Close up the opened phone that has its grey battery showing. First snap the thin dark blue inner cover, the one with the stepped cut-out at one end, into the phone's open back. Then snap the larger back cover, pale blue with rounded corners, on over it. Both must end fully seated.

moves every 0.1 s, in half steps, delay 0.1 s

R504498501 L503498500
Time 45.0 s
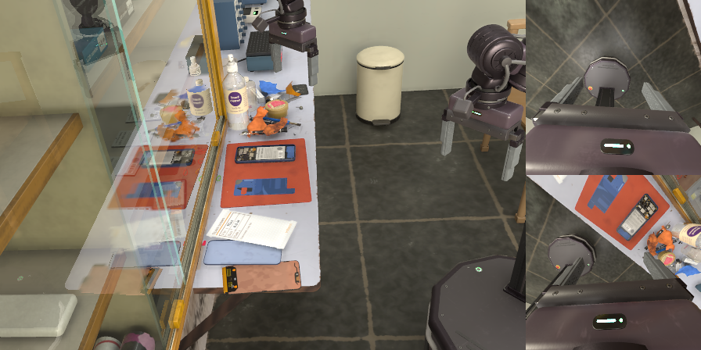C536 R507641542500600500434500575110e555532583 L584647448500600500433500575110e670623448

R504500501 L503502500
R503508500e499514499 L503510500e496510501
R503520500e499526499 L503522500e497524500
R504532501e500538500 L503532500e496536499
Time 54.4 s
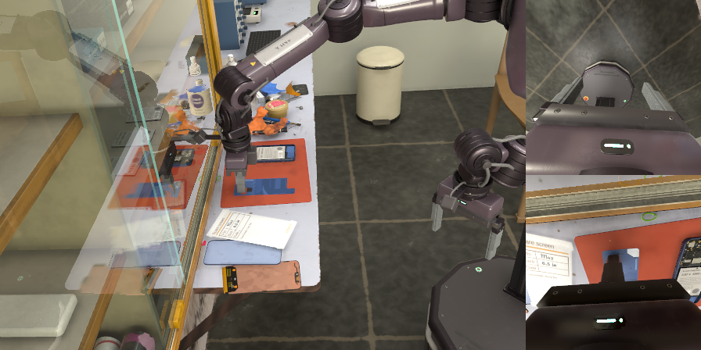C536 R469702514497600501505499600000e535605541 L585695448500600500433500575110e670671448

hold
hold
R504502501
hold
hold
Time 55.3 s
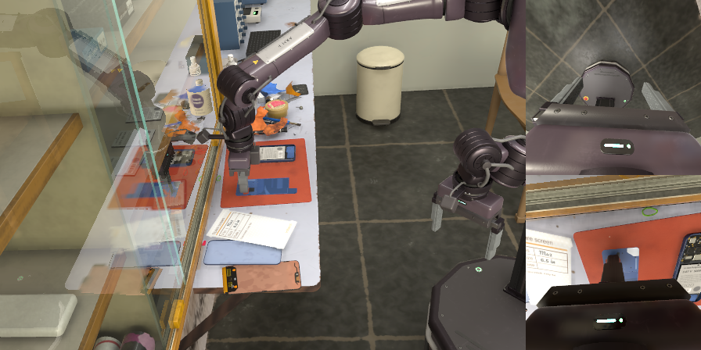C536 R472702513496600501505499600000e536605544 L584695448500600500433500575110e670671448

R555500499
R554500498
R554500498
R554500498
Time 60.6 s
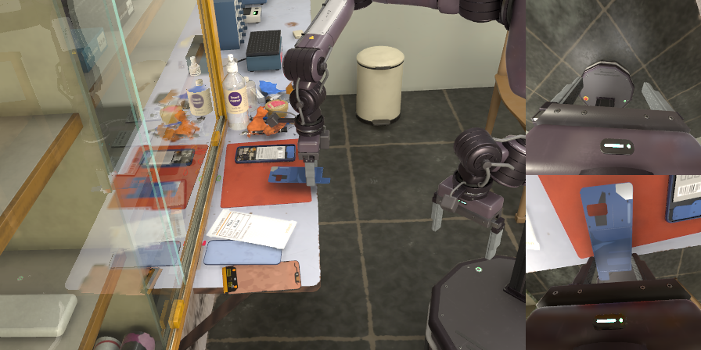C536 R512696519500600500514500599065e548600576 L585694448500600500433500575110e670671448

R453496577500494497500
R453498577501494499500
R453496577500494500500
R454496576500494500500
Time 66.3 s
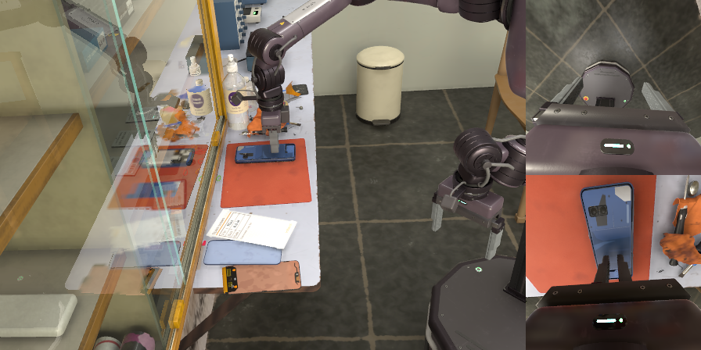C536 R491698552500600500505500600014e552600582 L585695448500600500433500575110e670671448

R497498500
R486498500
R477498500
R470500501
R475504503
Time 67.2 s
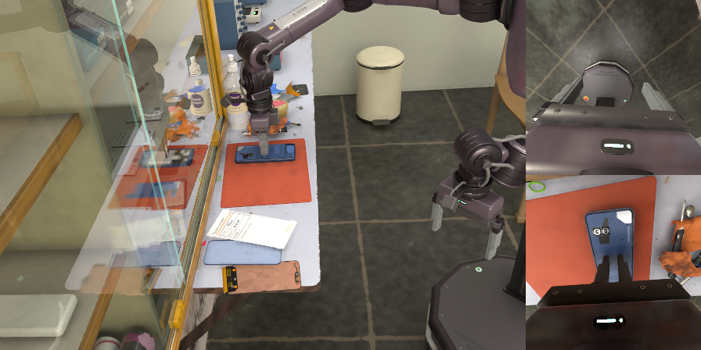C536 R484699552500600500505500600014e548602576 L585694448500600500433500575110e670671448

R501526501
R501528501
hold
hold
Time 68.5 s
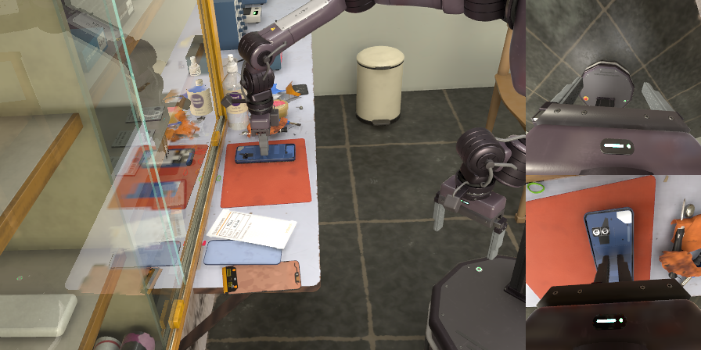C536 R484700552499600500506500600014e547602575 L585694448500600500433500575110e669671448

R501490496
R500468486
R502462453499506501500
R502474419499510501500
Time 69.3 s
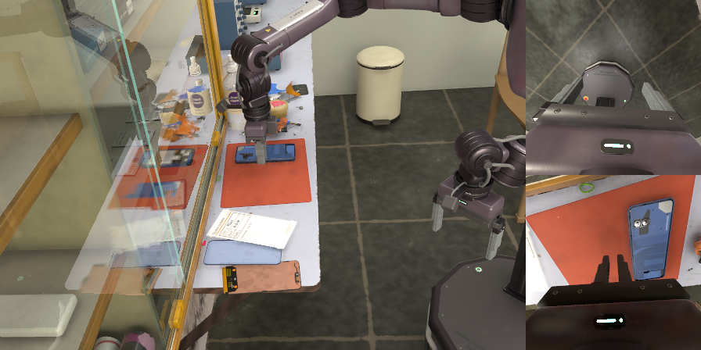C536 R482694531500600500515500599014e542603567 L585695448500600500433500575110e670671448

R498498395501514501500e471508419
R500498397500514500500e477510416
R498498395500514500500
R498500398500514500500
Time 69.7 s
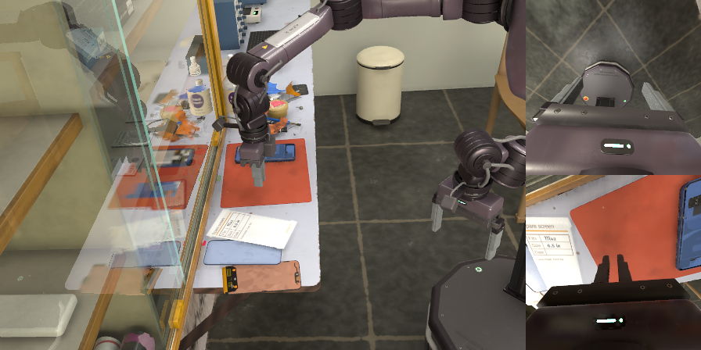C536 R481694508500600500526500597014e537604551 L584695448500600500433500575110e669671448

R501508409499510501500
R501516426499508501500
R499518453
R500516475
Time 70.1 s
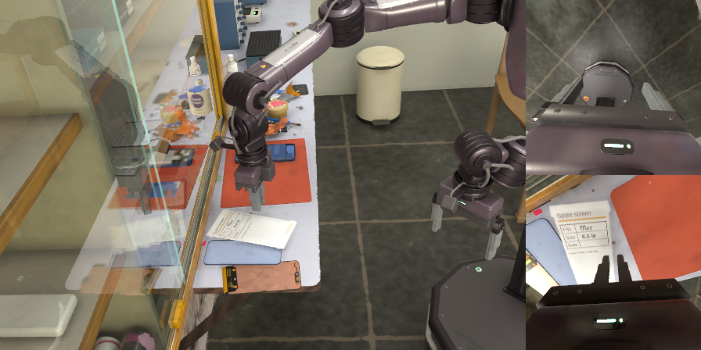C536 R480696488500600500534500594014e535606533 L584695448500600500433500575110e669671448

R503510492
hold
hold
hold
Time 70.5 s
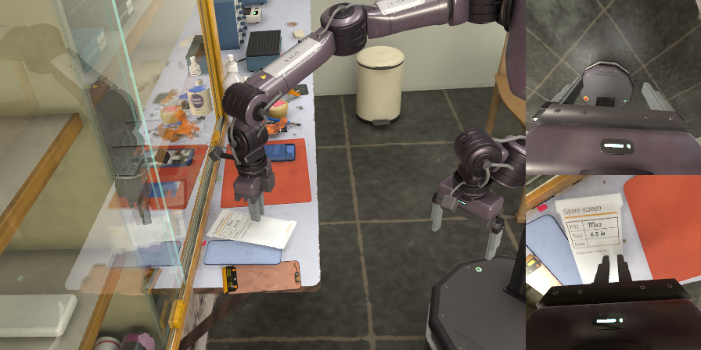C536 R480699484500600500535500594014e536608528 L584695448500600500433500575110e669671448

hold
R506506500
R510514502500502500500
R508514503500500500500
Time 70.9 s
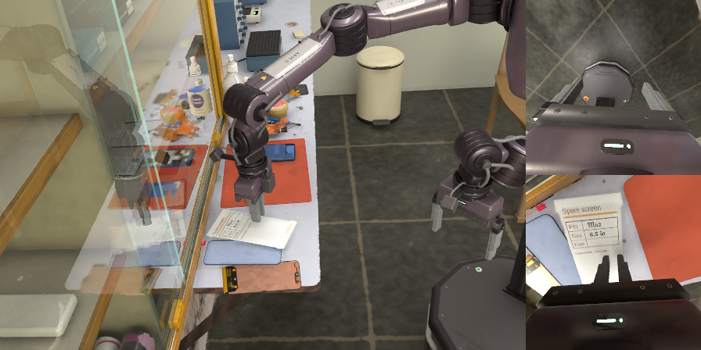C536 R481700484500600500535500594014e536608528 L584695448500600500433500575110e669671448

R504508507500496500500
R503502517500486500500
R503500525500478500500
R504500530500472500500
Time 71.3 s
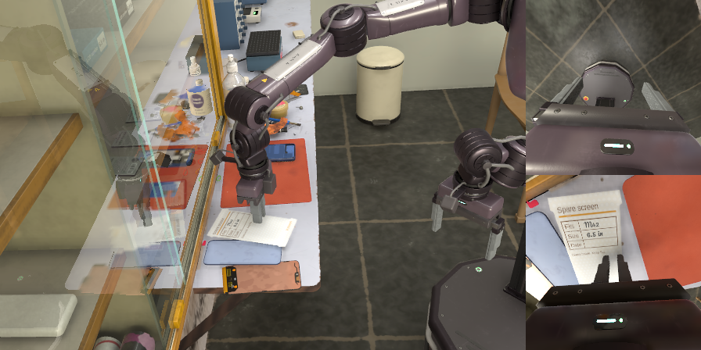C536 R481702487500600500528500596014e536609529 L584695448500600500433500575110e669671448

R504500530500472500500
R503500523500478500500
R503500514500486500500
R504500507
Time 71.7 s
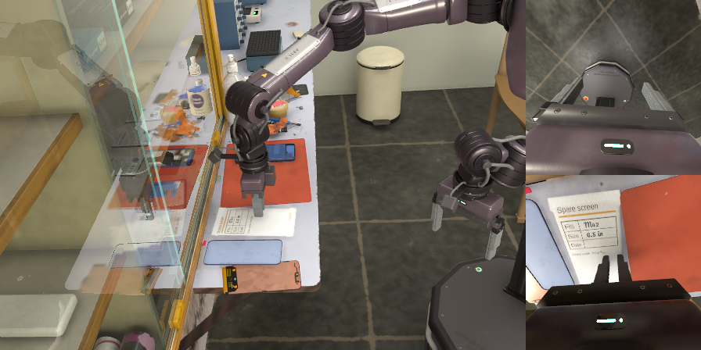C536 R481702492500600500510500599014e535608535 L584695448500600500433500575110e669671448

hold
hold
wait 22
R503490500501500501540
R503478494501500501540
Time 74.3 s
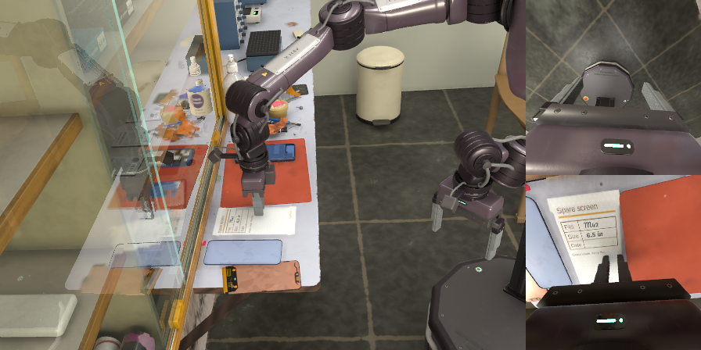C536 R481702492500600500509500600014e535608536 L584695448500600500433500575110e669671448

R499472473500500500540
R496474450500500500540
R492486432500500500540
R491496425500498500540
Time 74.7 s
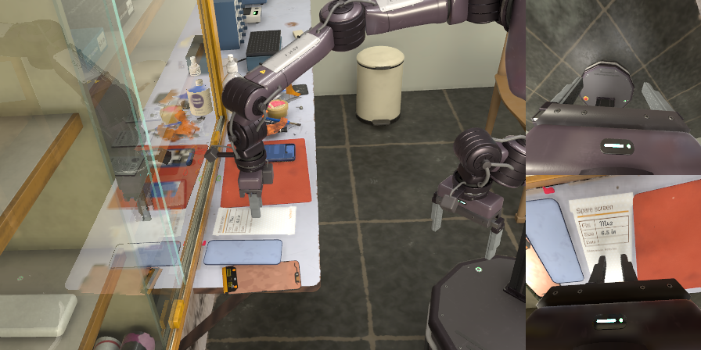C536 R479697485500600500509500600034e535607531 L584695448500600500433500575110e669671448

R495498438499500501540e527508387
R499502456500500500530e536510394
R495498463499500501500e538514407
R492488460e527506442
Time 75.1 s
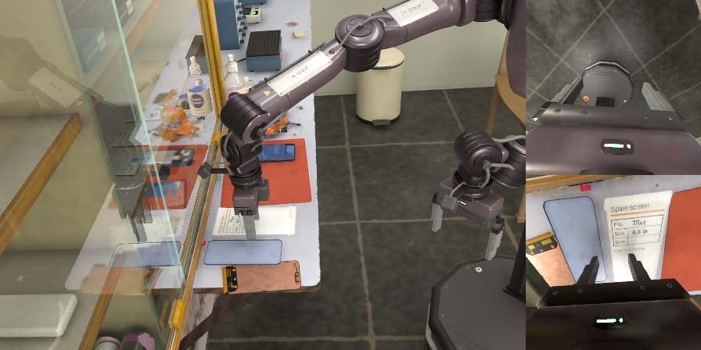C536 R477699472501600500508500600058e540608508 L585695448500600500433500575110e670670448

R502488479
R508500500
R506500506
hold
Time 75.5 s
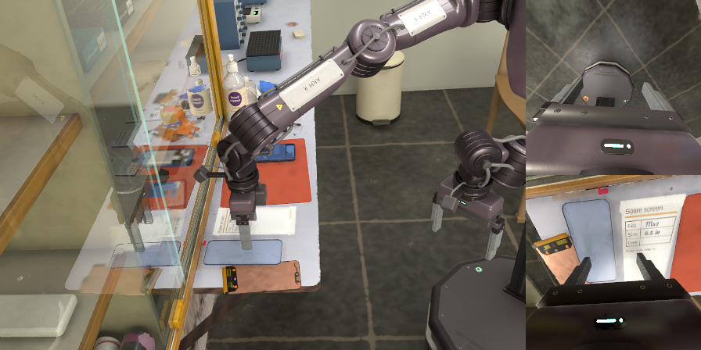C536 R476697468500600499508501600084e544608500 L584695448500600500433500575110e670671448

L503498500
hold
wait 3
L503500500
L503504500
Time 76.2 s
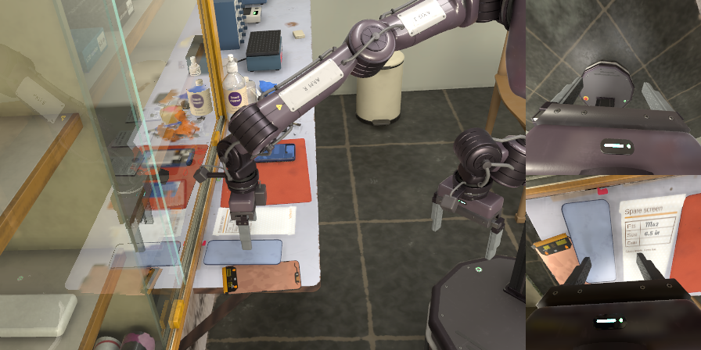C536 R476697468500600499508501600084e544608500 L584695448500600500433500575110e670671448

Re499506501 L503512500e496512501
R507494501e496508504 L503520500e494522500
Re494510506 L501524499e494530500
Re493512507 L501528499e494532500
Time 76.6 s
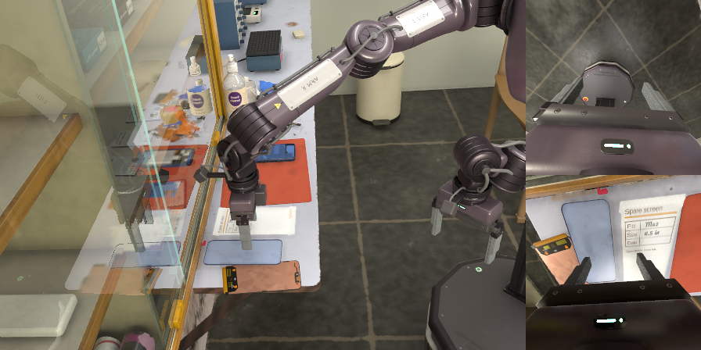C536 R476697468500600499508501600084e543609501 L585698448500600500433500575110e670673448

R507496504e494514508 L503534500e496536501
Re494516508 L503536500e496536501
Re497516506 L503536500e496538501
Re497518503 L503534500e496536501
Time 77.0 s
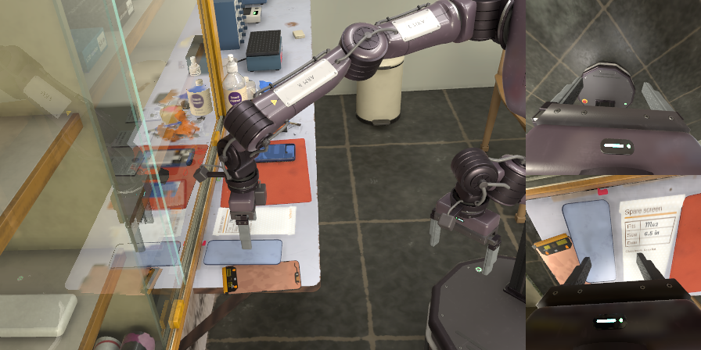C536 R476697468500600499508501600084e541611504 L585706448500600500433500575110e670681448

R507498501e500518500 L501532501e497534500
Re501516499 L501528501e496528499
Re501516496 L501522499e497522500
R508498503 L501514499e496514501
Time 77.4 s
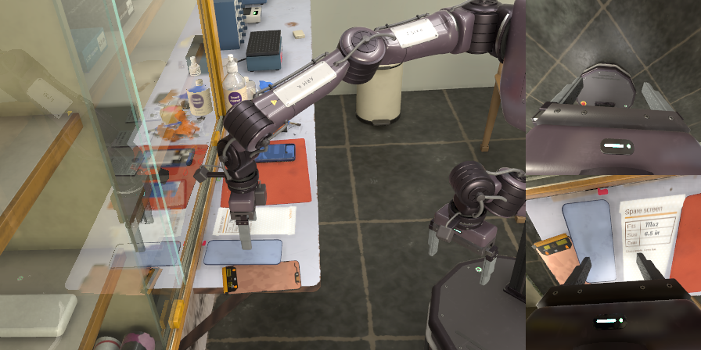C536 R476697468500600499508501600084e540614506 L584713448500600500433500575110e670689448

L503506500e497508500
hold
hold
R503504483
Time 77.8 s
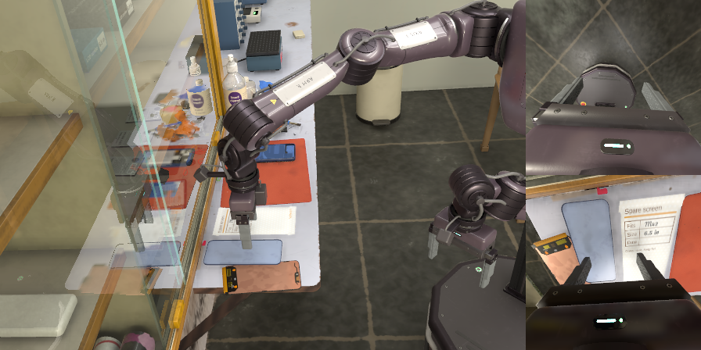C536 R476697468500600499508501600084e540615507 L585714448500600500433500575110e670691448

R498504463
R498498452499498501500e525512454
R504498476e504494490
hold
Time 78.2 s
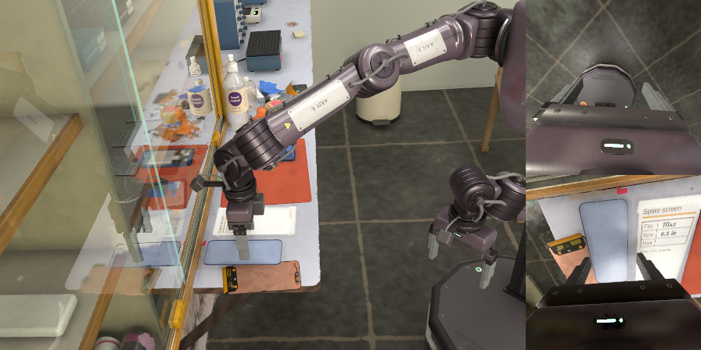C536 R475698460500600499508501600084e545618496 L585715448500600500433500575110e670691448

hold
hold
R506498500
hold
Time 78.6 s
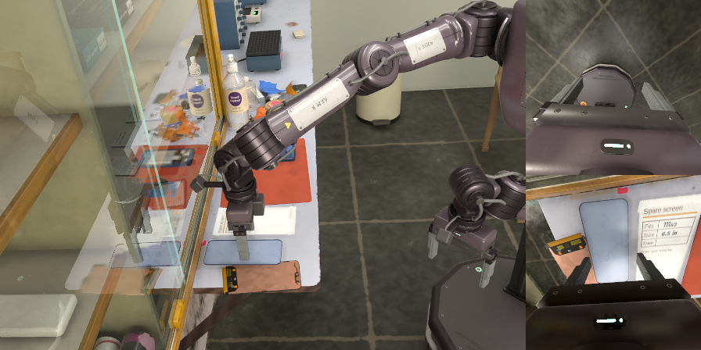C536 R475698461500600498508502600084e545617497 L584714448500600500433500575110e670690448

hold
R507498501
Re499498501
hold
R504498501
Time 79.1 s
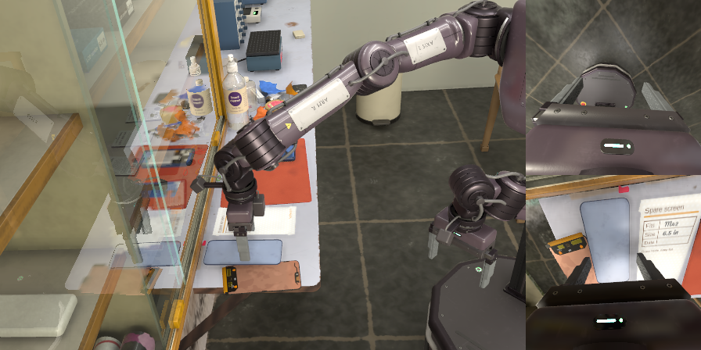C536 R475698460500600498508502600084e545617497 L585714448500600500433500575110e670690448

hold
hold
hold
hold
R507498504
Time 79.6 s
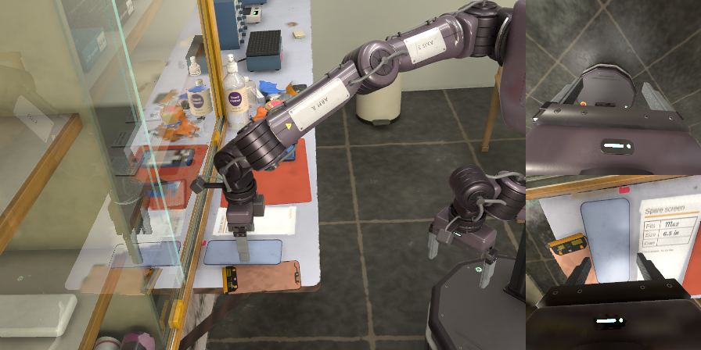C536 R475698460500600498508502600084e545617497 L585714448500600500433500575110e670690448

R508496506
hold
hold
hold
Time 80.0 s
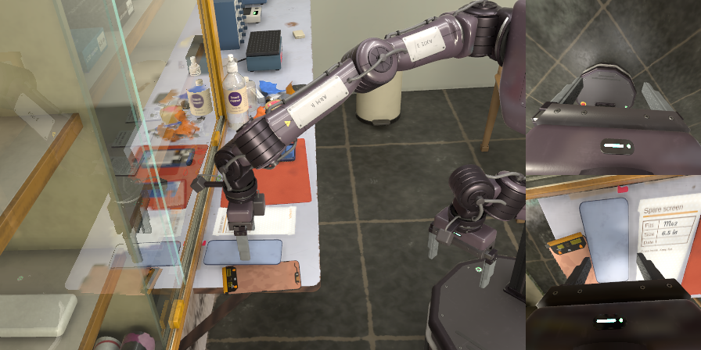C536 R475698461500600498508502600084e544616498 L585714448500600500433500575110e670690448

R513504499
R517508495
R520508495
R518508496
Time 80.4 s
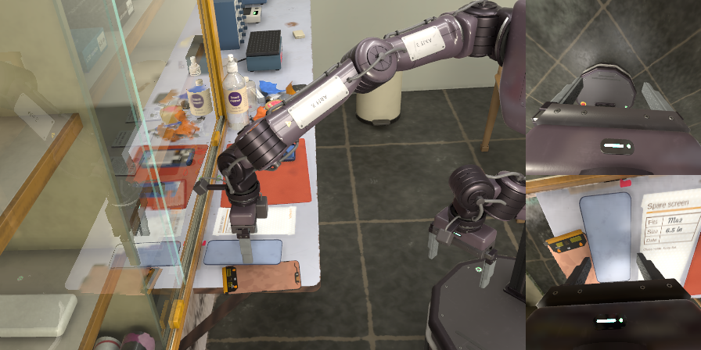C536 R477699459500600498508502600084e544616498 L585714448500600500433500575110e670690448

hold
R508500500
hold
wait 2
R506502500
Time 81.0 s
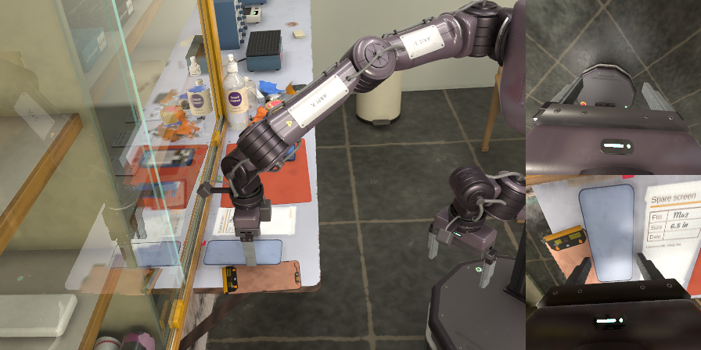C536 R478700459500600498508502600084e543616499 L585714448500600500433500575110e670690448

R504508499
R504510499
R506506500
R506502503
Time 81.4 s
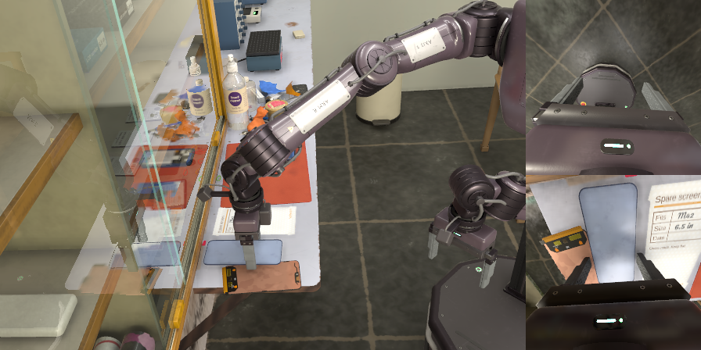C536 R478702458500600498508502600084e544618497 L585714448500600500433500575110e670690448

hold
hold
R506500503500500500489
hold
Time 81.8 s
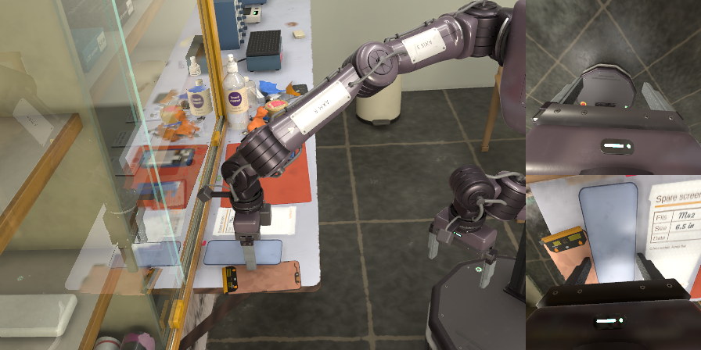C536 R478702458500600498508502600084e544618497 L585714448500600500433500575110e670690448

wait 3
R506500503500500500495
hold
hold
R506498503 L496498501499502504482
R506496503 L489494503497502508500
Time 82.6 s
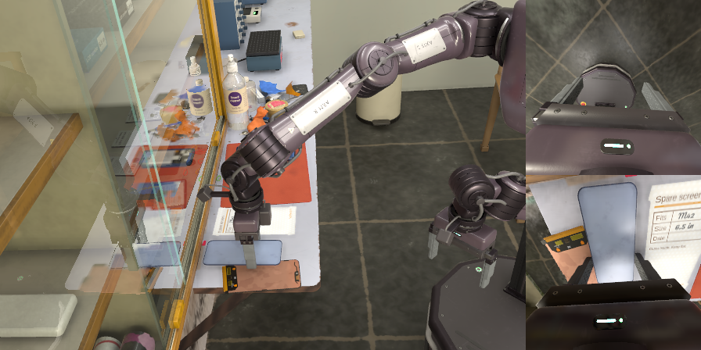C536 R478702458500600498508502600077e544618497 L585714448500600500433500575110e670690448

R506488503 L479488504494506514500
R507480501 L467482507493508521500
R507474501 L452476511490512530500
R508470503 L439470512488514537500
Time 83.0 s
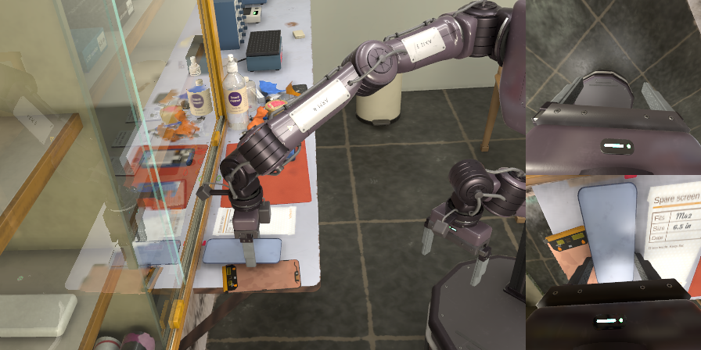C536 R478701458500600498508502600077e544617497 L579712449490599496437497577103e669690446

R511466506 L426464513485516545500
R514466509 L419458518484520549500
R517466509501500499500 L416454518483522551500
R521466510 L415452519481520552500
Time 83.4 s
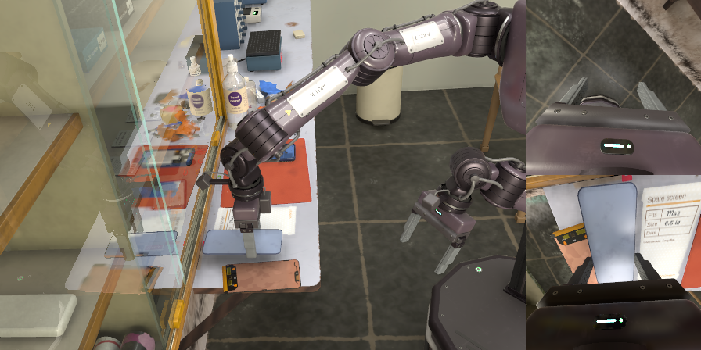C536 R479694459500600498508502600077e543612501 L563705452458590489450487586092e668689438

R527466513 L415450519482520554500
R530464516500498500500 L415450522482522554500
R532464519500496500500 L416450523482522554500
R534464517 L419448523482522554500
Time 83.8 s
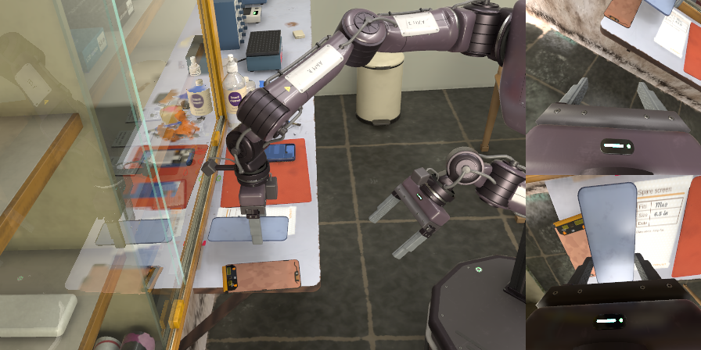C536 R483687461500600499507501600077e540604510 L544695457425565487470484594092e661682421

R532466516503498500500 L421448522482520554500
R531470514e501476524 L423448522482520554500
R527474513500498500500 L433452521484518547500
R523478512 L443458519487516541500
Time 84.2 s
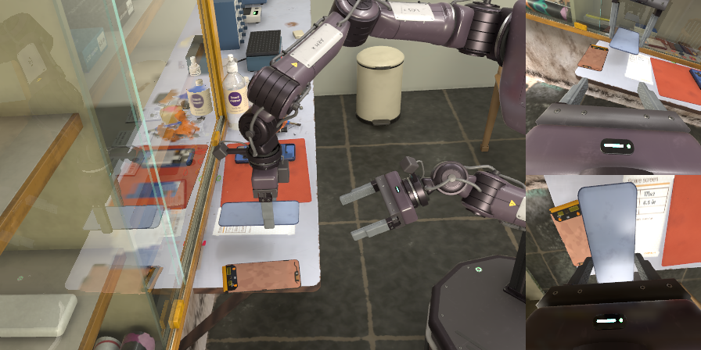C536 R490680464500600500505500600077e539598520 L526684462405530494491490599092e651672413

R518482510 L455464517488514534500
R514484506 L466474511490510527500
R513488504 L477482505494506517500
R508492503501498499500 L489488506497504511500
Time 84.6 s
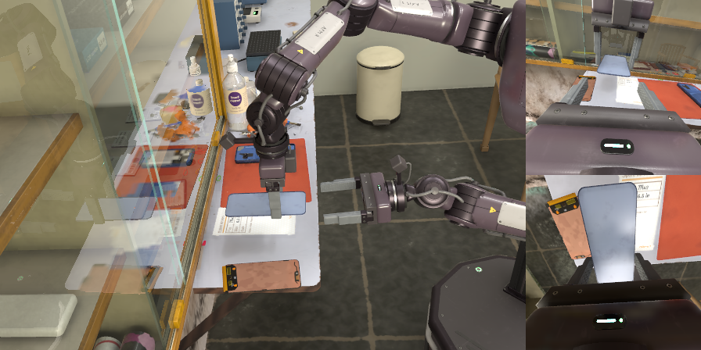C536 R493676467500600500505500600077e538595525 L515676465400504502502498600092e644670416

L497492503
hold
hold
hold
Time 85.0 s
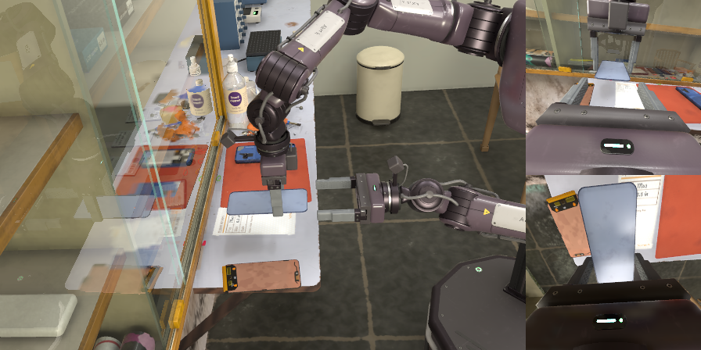C536 R494675467501600500504500600077e539595525 L513675466400500504504500600092e643669417

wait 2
R503500500 L504498499
R501500499 L506496500
hold
L503498500
hold
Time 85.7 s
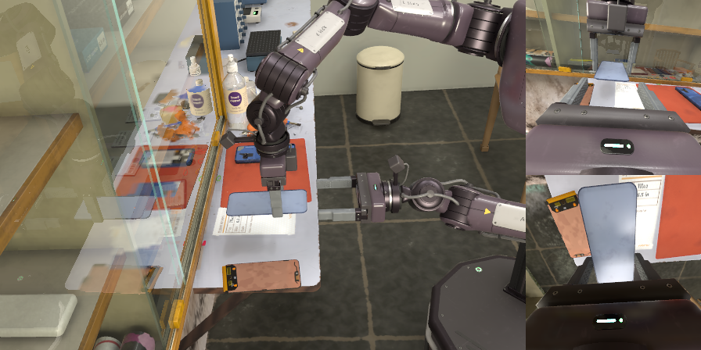C536 R493676467501600500504500600077e539595524 L513675466400500504504500600092e643669416

hold
L494498500e489494500
L486498500
L475498500
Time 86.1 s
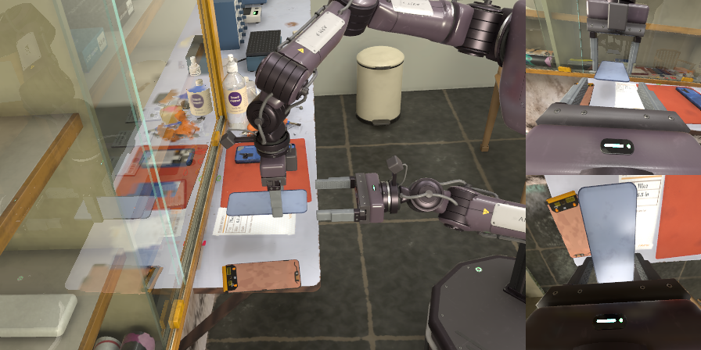C536 R493676467501600500504500600077e539595524 L512675466400500504504500600092e642669416

L466500500
L465500501
L466500500
L473498501
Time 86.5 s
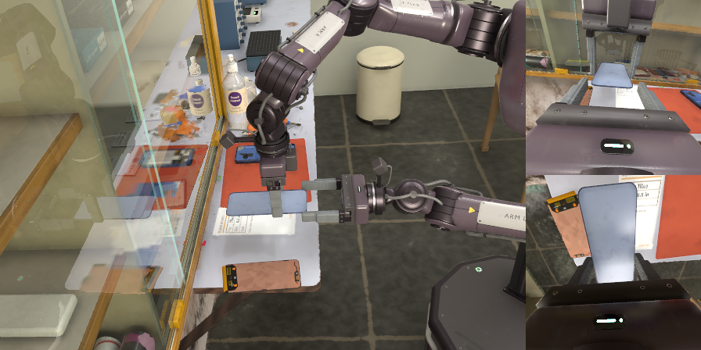C536 R493676467501600500504500600077e539595524 L504675466400500504504500600092e637668420

L482498501
hold
L501498499
hold
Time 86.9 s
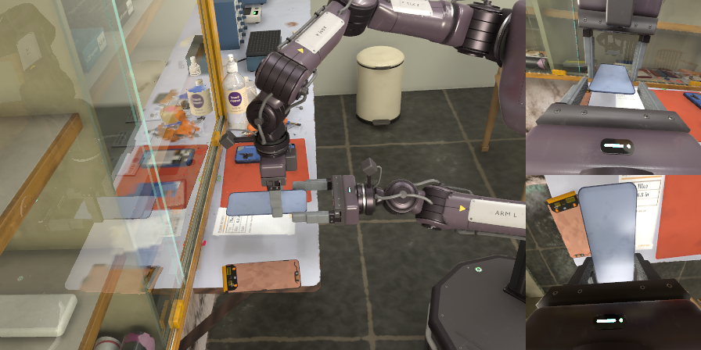C536 R493676467501600500504500600077e539595524 L500675466400500504504500600092e634666424

hold
L503498500500500500481
hold
hold
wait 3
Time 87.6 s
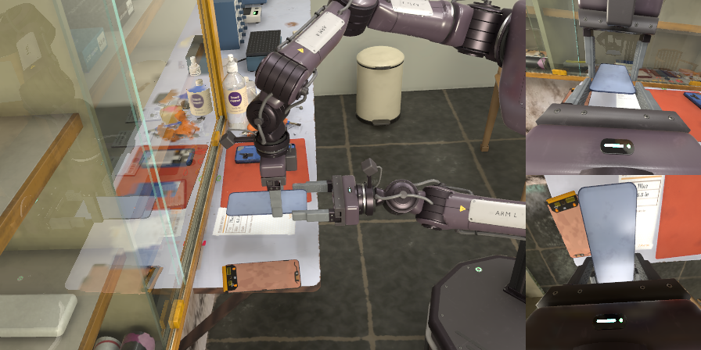C536 R493676467501600500504500600077e539595524 L500676466400500504504500600077e634666423

L503498503500500500500
hold
L504498501500500500494
R504496499499502501500
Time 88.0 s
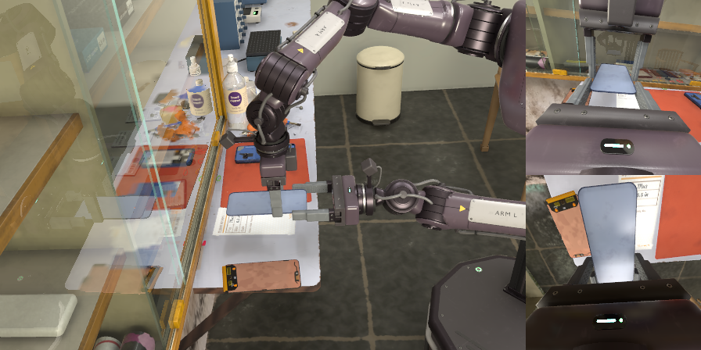C536 R493676467501600500504500600077e539595524 L500676466400500504504500600077e634666424

hold
hold
R504498499499500501521
hold
L501498501
